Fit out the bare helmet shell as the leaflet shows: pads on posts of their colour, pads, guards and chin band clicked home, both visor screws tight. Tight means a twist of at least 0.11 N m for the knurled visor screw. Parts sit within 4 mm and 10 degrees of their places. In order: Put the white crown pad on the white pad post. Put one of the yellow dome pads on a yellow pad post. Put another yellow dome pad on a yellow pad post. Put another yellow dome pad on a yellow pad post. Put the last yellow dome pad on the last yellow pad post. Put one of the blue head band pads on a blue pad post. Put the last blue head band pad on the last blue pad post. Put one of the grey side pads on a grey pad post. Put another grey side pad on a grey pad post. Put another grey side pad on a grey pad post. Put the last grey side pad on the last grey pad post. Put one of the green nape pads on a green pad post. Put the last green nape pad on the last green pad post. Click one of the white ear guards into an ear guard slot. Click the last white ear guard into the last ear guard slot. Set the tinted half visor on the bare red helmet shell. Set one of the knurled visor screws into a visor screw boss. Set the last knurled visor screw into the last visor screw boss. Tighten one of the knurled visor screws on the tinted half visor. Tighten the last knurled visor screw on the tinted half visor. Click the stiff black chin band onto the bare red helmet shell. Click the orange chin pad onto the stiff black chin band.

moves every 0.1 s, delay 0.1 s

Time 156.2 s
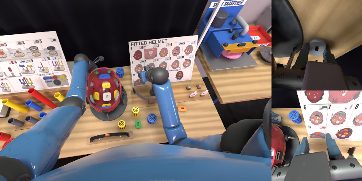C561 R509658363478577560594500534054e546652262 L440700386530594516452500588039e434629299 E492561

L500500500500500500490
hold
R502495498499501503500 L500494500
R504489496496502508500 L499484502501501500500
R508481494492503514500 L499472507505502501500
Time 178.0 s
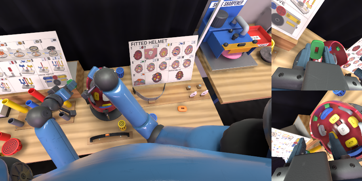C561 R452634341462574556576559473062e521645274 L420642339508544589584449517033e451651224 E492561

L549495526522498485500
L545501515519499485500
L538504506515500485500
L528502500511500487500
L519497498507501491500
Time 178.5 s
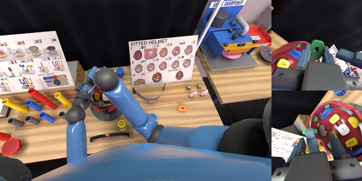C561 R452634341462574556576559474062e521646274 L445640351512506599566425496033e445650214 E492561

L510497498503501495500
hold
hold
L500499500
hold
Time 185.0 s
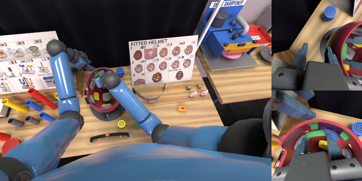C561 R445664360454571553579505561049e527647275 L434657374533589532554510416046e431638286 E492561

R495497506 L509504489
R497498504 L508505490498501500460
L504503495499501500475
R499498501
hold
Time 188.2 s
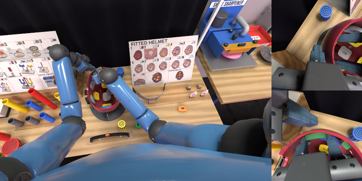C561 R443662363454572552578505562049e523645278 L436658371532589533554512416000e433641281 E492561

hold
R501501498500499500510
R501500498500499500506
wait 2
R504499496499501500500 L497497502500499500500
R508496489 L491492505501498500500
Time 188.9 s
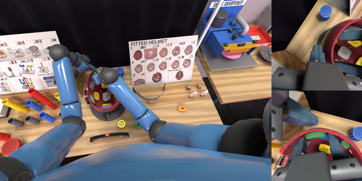C561 R443662362454572552578505562055e524645278 L436658371532589533554512416000e433641282 E492561

R514492479497504500500 L482488500502493501500
R522487468493508500500 L472488489503486503500
R530487459491511500500 L463490478504479505500
R537492453490514499500 L456491471505475507500
R541498452489515498500 L453491468505474509500
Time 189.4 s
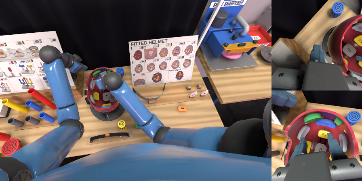C561 R453658349459576550584510553055e529648271 L424653367521588543569518430000e431643277 E492561

R544503455489515498500 L452491468505475510500
R546510457489514497500 L453492472506477509500
R547516459490513495500 L457492477508479509500
R546523461490512494500 L464492480508483508500
R545530462489510493500 L471492481507487506500
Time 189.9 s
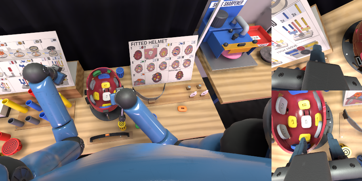C561 R477661324476587543596513526055e544652257 L398648351484582554588537470000e432649262 E492561

R540536465488507492500 L481493486505491504500
R534540469488505492500 L492497494
R527540475489504493500 L498500500501499500500
R520536481490503494500
R513530486492502495500
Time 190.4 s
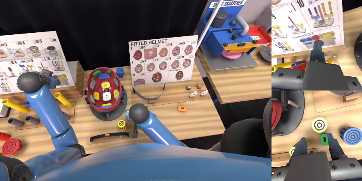C561 R497680306493596526599504511055e560652245 L389645346472577558589544486000e434650256 E492561

R507524491495501497500
R504515495
R502506498499500500500
hold
hold
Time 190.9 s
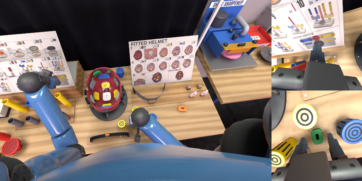C561 R501691302498598518600500509055e563651242 L389645346472577558589544486000e434650256 E492561

hold
hold
R500510499500500500491
R500520499
R500520499
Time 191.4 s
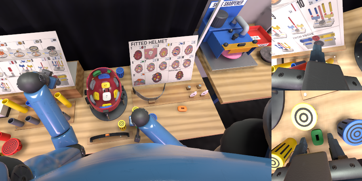C561 R501695301498598517600500509055e563651242 L390645346472577558589544486000e434650256 E492561

R500515500
R500508500
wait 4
R500500500500500500460 L501500500500500500540
R500500500500500500460 L500500500500500500540
R500500500500500500460 L500500500500500500540
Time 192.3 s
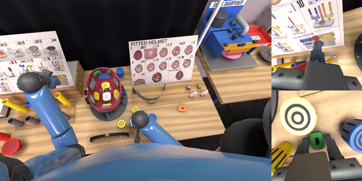C561 R501700301498598517600500509046e564651241 L390645346472577558589544486000e434650256 E492561

L500499500500500500540
R500500500500500500460 L500499500500500500540
L500500500500500500540
L500500499500500500537
hold
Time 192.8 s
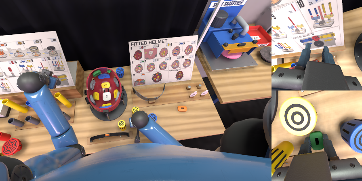C561 R501700301498598517600500509033e564651241 L390645346472577558589544486039e434650256 E492561

hold
hold
R500494500 L508500505501500497500
R500484499 L521499513502501490500
R497473497501503503500 L536497518502501483500
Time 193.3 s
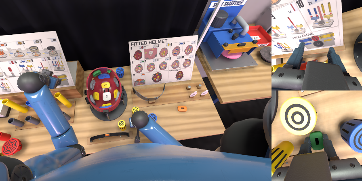C561 R501699301498598517600500509033e564651241 L391645347473577558590542486062e434650256 E492561

R494463495502506507500 L549494519500502477500
R491455502507510510500 L558490517498502473500
R488450516514515512500 L563485514496501471500
R487452531519518513500 L565483512493500470500
R489458542522519512500 L564483511492499470500
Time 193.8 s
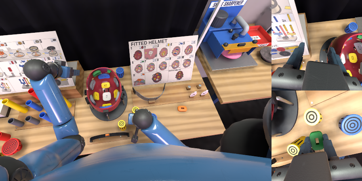C561 R497678303488595530599514494033e565651242 L418641356510581557599500484062e432647267 E492561

R491462549524518510500 L564484512491498470500
R493464552526518508500 L564485512490497470500
R494466554527518507500 L563486511490497471500
R495467555528517505500 L562487510490498471500
R496468556529516503500 L555489509491499474500
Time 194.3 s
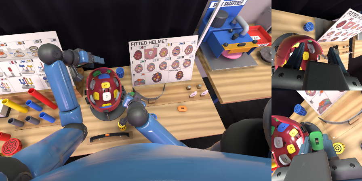C561 R493657330490569572588540474033e557652247 L454633362551573545584446493062e435643277 E492561

R495468556529515501500 L546492508492499478500
R493472555528513498500 L537496507494499483500
R492477552526510496500 L527500506496499489500
R492482546523508496500 L516502504498500494500
R492486539518506496500 L507501501
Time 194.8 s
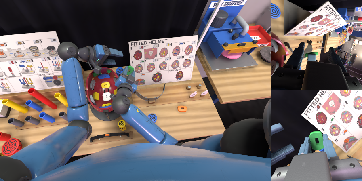C561 R490641360513523596581554476033e543652258 L477629366574556537559419504062e439643279 E492561

R491488529514503497500
R492488519511501498500
R495491511507500499500
R498496505503500500500
hold
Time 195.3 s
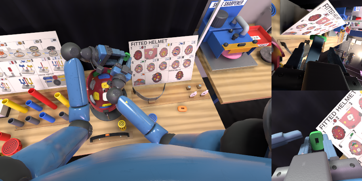C561 R486634374519498598582556485033e534650266 L479630367575555537557418504062e440643279 E492561

R500500499
hold
L503502502
R500500500 L509505505
L513507506
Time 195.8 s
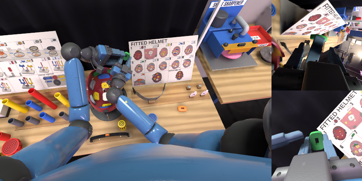C561 R485634375519497598582556486033e534650266 L480630367575554537557418504062e440643279 E492561

L515508506
L513508505
L509506504
L505504503
hold
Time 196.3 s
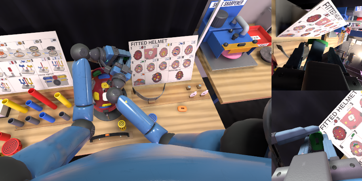C561 R485634375519497598582556486033e534650266 L486634370575555537557418504062e442642279 E492561

hold
hold
L501500499500500500460
L501500499500500500460
L500499500500500500460
hold
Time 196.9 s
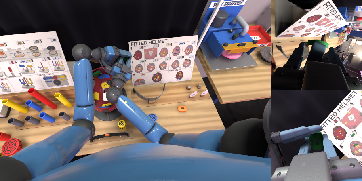C561 R485634375519497598582556486033e534650266 L487635371575555537557418504062e443643279 E492561

L500500500500500500460
L500500500500500500490
L500500500500500500490
L500500500500500500490
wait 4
R500499500500500500513
hold
hold
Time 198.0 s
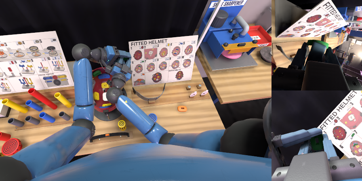C561 R485634375519497598582556486033e534650266 L487635371575555537557418504049e443642280 E492561

hold
hold
L500499499
R499500494
R497501484
R501504478498502501500
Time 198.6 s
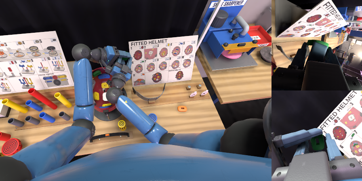C561 R485634374519497598582556486046e534650265 L487635371575555537557418504049e443642279 E492561

R508508477494505503500
R521517484487509504500 L497497498
R536529497479513505500 L489492495
R543538504474514506500 L480486493503498501500
R540542502471513506500 L471480492508495503500
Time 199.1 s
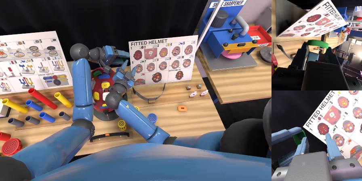C561 R494642365531518593575555464046e537651263 L484633370575554537557418504049e442643280 E492561

R537544497469510505500 L464475490514492507500
R534544492469508505500 L460471485519490510500
R530543488469505506500 L461473481521489513500
R526541485469502507500 L466479479522489517500
R522538484469500508500 L473490478520491521500
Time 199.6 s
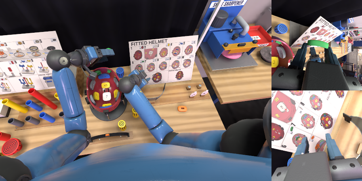C561 R514666363541568561561529427046e538651267 L465620362559550563569428492049e438647270 E492561

R519536482469498509500 L478503477516493524500
R514532482470495511500 L484521480510497526500
R509528483472492514500 L491540484502501528500
R502523487475490517500 L496553490496505526500
R495518493478488519500 L500558497492507522500
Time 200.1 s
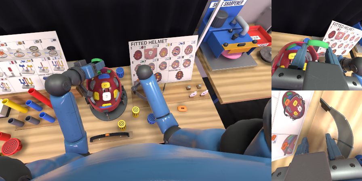C561 R523685353522597515565497424046e541650274 L454626351530553579594470485049e442652249 E492561

R486509503483485522500 L501556504491508518500
R474500515489483524500 L502552510491509515500
R463491525496484523500 L502543514494508512500
R456483531501485520500 L503533517497506509500
R453477531505487517500 L502524516499504505500
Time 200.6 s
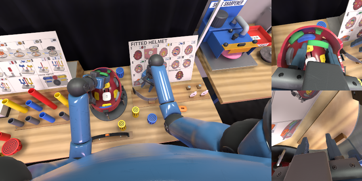C561 R513688358481597488584510446046e541645288 L454656354520572567596500472049e443652245 E492561

R451473529507490514500 L502517512500503503500
R451471525508491512500 L501511507
R450470521508492511500 L501504503
R451470518508493509500
R453470514508493508500
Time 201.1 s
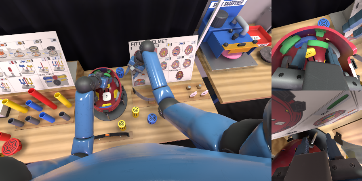C561 R486674373458591493587537467046e534636302 L456664360519573565594505467049e443652248 E492561

R458473509507494507500
R465477505505495506500
R472482502504497505500
R479488499503498504500
R486493498503498503500
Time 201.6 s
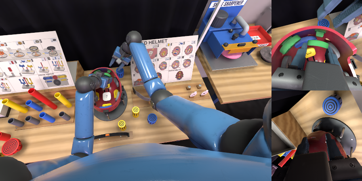C561 R465661378448585498584551481046e526630308 L456664360519573565594505468049e443652248 E492561

hold
R499500500500500500500
R501500500
hold
R501500499500500500460 L501499503
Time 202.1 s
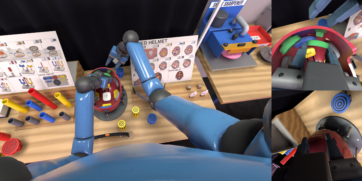C561 R461659377446584499583553483046e524630307 L456664360519573565594505468049e443652248 E492561

R500500497500500500460 L504499507
R500501496500500500460 L505498509501500501500
R500501497500500500464 L504498509
R500500498 L503498506500500500500
L502499503
